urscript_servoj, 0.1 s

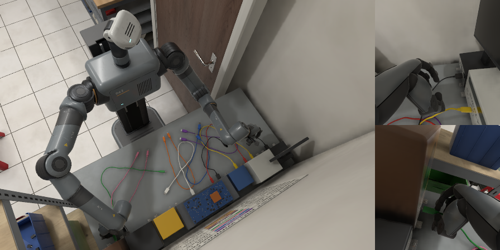R joints 91 63 -123 78 -103 65 -28, 591 -406 33, 31 -1 -95, -25 -97 -7, 0, tips 17 35 108, 25 54 110, 6 44 75, -13 41 66. L joints 21 24 -4 95 -14 -110 115, 578 431 121, 38 5 -92, 33 -94 9, 13, tips 17 -26 108, 26 -67 109, 6 -44 74, -13 -40 67. Torso joints 696. Base. Camera 674 -149 1342, -26 25 -93, 53 84 7
servoj([1.5874, 1.0919, -2.1466, 1.3606, -1.7971, 1.1337, -0.4859]) # right
rq_move(255) # right
set_thumb([0.017, 0.035, 0.108]) # right
set_index([0.025, 0.054, 0.110]) # right
set_middle([0.006, 0.044, 0.075]) # right
set_ring([-0.013, 0.041, 0.066]) # right
servoj([0.3749, 0.4156, -0.0713, 1.6614, -0.2370, -1.9170, 2.0051]) # left
rq_move(221) # left
set_thumb([0.017, -0.026, 0.108]) # left
set_index([0.026, -0.067, 0.109]) # left
set_middle([0.006, -0.044, 0.074]) # left
set_ring([-0.013, -0.040, 0.067]) # left
set_torso([0.696])
set_base([0.000, 0.000, 0.0000])

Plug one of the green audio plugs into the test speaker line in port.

servoj([1.5881, 1.0938, -2.1475, 1.3648, -1.7988, 1.1335, -0.4833]) # right
rq_move(254) # right
set_thumb([0.018, 0.044, 0.103]) # right
set_index([0.024, 0.045, 0.104]) # right
set_middle([0.006, 0.044, 0.073]) # right
set_thumb([0.016, -0.026, 0.108]) # left
set_base([0.000, 0.000, 0.0003])
